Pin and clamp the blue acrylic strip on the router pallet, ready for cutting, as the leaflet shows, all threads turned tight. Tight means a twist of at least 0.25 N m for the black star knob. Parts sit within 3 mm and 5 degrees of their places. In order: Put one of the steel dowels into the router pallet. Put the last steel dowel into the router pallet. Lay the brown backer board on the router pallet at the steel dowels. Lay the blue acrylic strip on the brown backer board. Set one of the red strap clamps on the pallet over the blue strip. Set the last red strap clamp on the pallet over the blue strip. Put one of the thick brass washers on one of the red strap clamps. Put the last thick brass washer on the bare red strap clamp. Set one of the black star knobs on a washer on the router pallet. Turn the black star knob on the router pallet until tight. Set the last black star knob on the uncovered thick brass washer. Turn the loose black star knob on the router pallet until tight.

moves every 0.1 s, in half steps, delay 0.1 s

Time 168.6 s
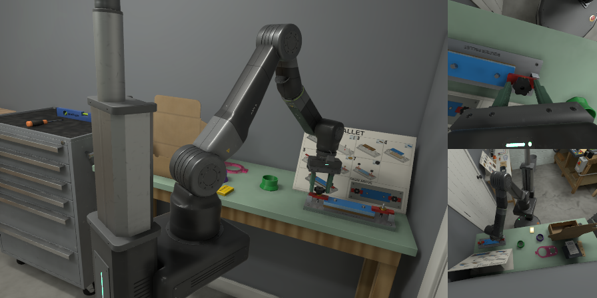C518 R597617502500600500400500497047e539490478

R500498500500412500500
R498498499500434500500
R498498499501464498500
hold
hold
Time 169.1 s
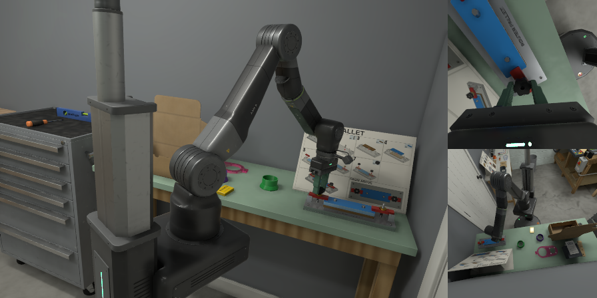C518 R597617502500600500425500434036e539490478

R500498500502500501500
R500498500502500501490
hold
hold
R500498500501524498500
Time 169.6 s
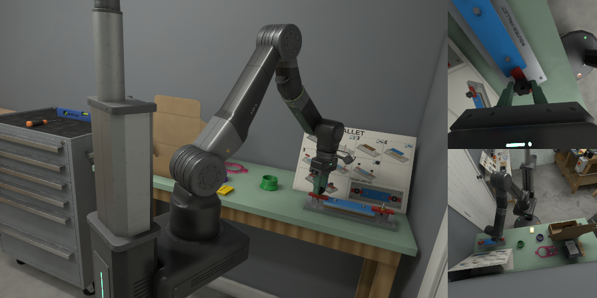C518 R597617502499600500426499433036e539490478

R500498500501552498500
R500498500501578498500
R500498500501596498500
R500498500501604498500
R498498499500604500500
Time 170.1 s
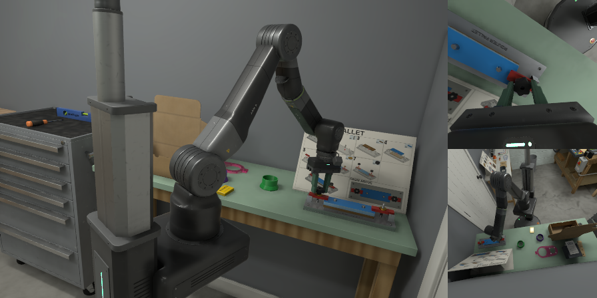C518 R597617503500600500401500489036e539490478

R498498499500604500500
R498498499500606500500
R498498499500606500500
R498498499500604500500
R498498499498604499500
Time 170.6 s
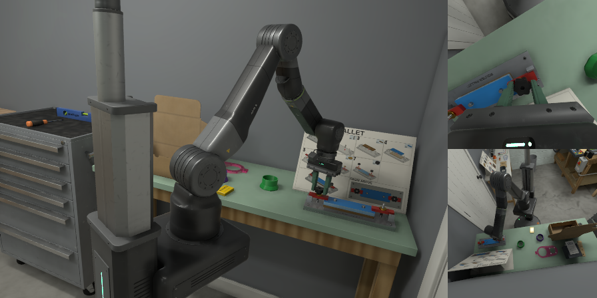C518 R597617502500600500435500576036e539490478

R498498499498606499500
R498498499500606500500
R498498499500604500500
R498498501500604500500
R498498501500604500500
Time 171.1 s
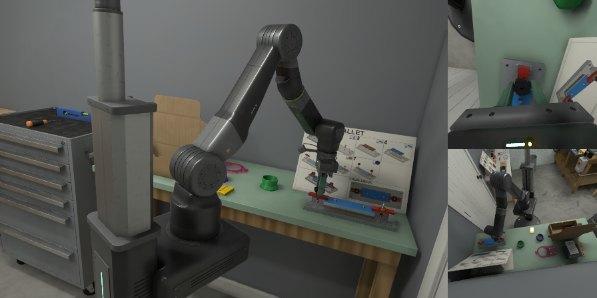C518 R597617502500600500527500596036e539490478

R498498501500606500500
R498498501500606500500
R498498501500604500500
R498498501500602500500
R498498501500592500500
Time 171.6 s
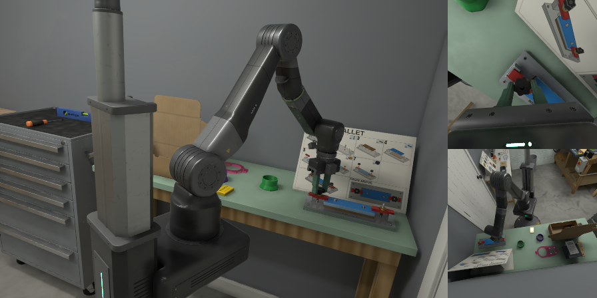C518 R597617502500600500595500532036e539490478

R498498501500580500500
R499498502500572500500
R498498499500566500500
R498498499500556500500
R498498499500546500500
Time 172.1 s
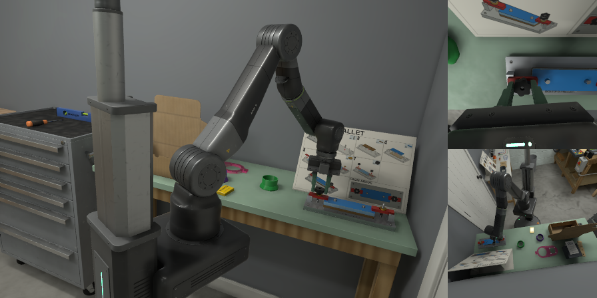C518 R597617502500600500594500466035e539490478

R498498499500528500500
R498498499500512500500
hold
hold
R498498499500504500517
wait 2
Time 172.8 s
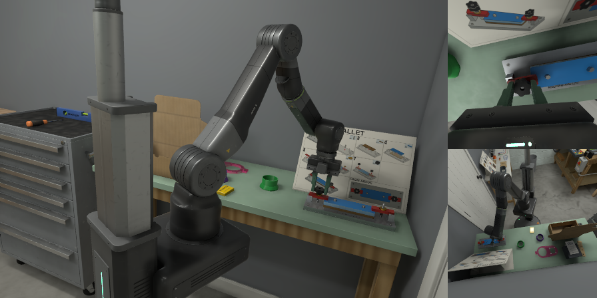C518 R597617503500600500588500452035e539490478

hold
hold
hold
hold
hold
R498468499
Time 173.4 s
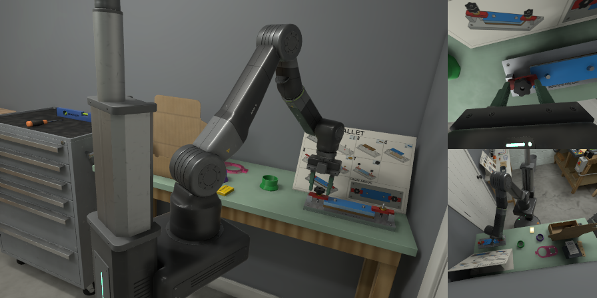C518 R597617503500600500587500450052e539490478

R492438500498494499500
R463434512496466501500
R430448524491434501500
R404462533488418505500
R390472537487414509500
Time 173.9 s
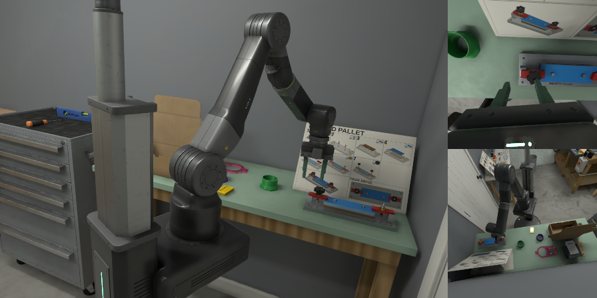C518 R587604506500600495598499481052e529484475

R386480538488416511500
R383482539490418512500
R384484537492420512500
R384488537492420512500
R384490537492420512500
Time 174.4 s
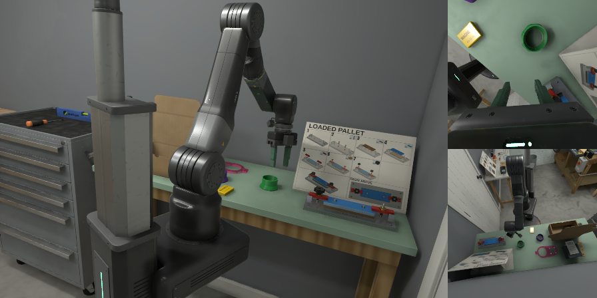C518 R554599518499599483578511561052e509478477

R383490539492420512503
R385490540494422513500
R385492540495422511500
R386492538496422511500
R385492540496422511500
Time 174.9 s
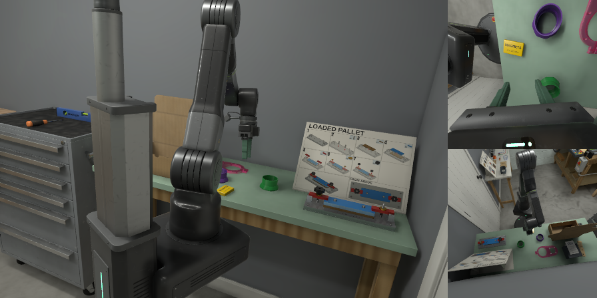C518 R526597528504598478523520595055e497477479

R385492540496422511500
R385494540497422510500
R385494540499424510500
R385494542499424510500
R385494542501426509500
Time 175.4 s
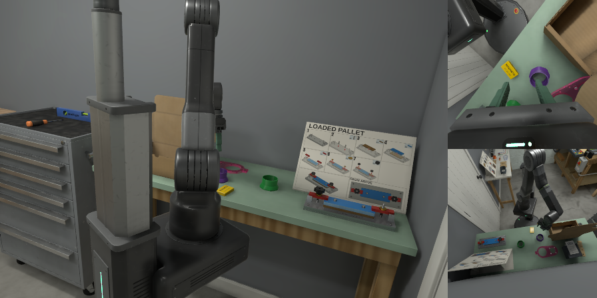C518 R495595539511597481452522585055e483477480

R385496542501428509500
R385496542501428509500
R385496542502430507500
R383496541502432507500
R383498541502432507500
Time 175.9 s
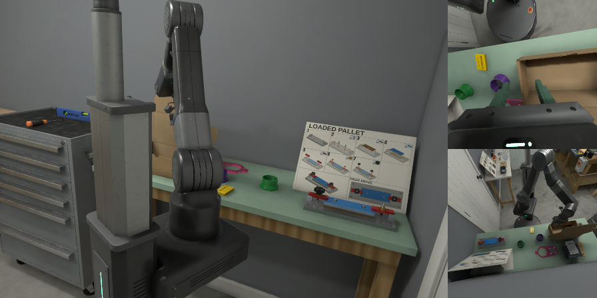C518 R464593550515598490408518536055e470480483

R384500544505434506500
R384500544505436506500
R383502541505436506500
R383506541505438504500
R383510541505440504500
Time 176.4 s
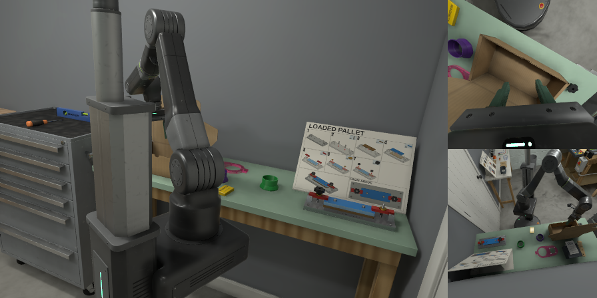C518 R432594562514599502404514477055e456486487

R383516541505440506500
R386526538503442505500
R389536535500448506500
R399558530495456509500
R415576524491466510500
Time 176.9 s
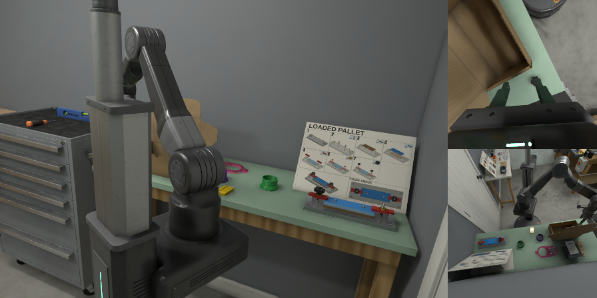C518 R401600572507599509428511432055e440498494

R441578515487478509500
R464570508487486509500
R485550502492494506500
R498528501
R502512499
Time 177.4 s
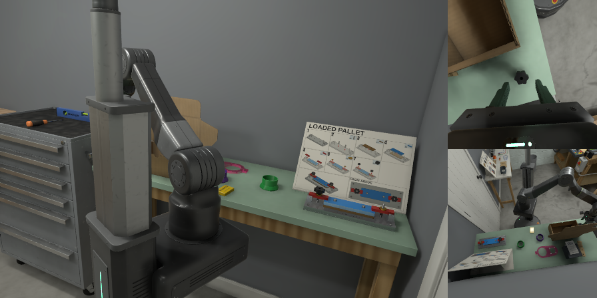C518 R389618575500600500439500420055e429514504

hold
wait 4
R504498499
hold
hold
hold
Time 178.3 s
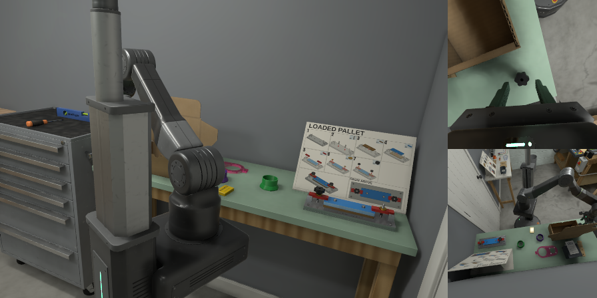C518 R390619575500600500439500421055e430514504

R502518501
R504538501
R504544501
R502536501
R502526501
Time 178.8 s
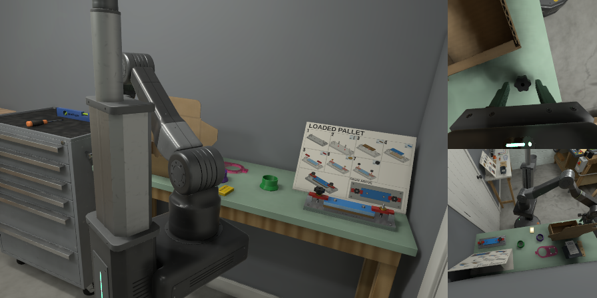C518 R390627575500600500439500421055e428518507

R502518499
R502510499
hold
hold
R500498500500500500475
hold
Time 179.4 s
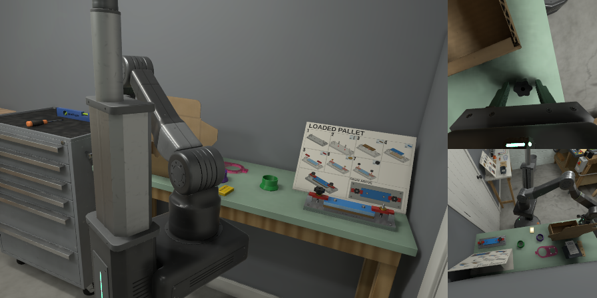C518 R390630575500600500439500421055e427519507

hold
R502498499
hold
hold
hold
